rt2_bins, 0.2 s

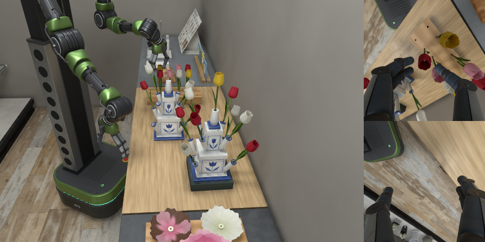R 477 -358 90, -1 1 -100, 99 -14 -1, 126, tips 0 -75 146, 12 74 147, -12 74 147. L 417 187 226, 1 -3 -100, 37 93 -2, 42, tips 0 30 146, 12 -29 147, -12 -29 147. Base. Camera 1113 -1084 873, -33 75 -57, 91 41 2

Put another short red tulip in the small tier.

0 128 128 128 128 128 128 0 128 128 128 128 128 128 128 128 128 128 129 115 128 128 128 169 128 128 128 128 128 128 128 128 128 128 128 128
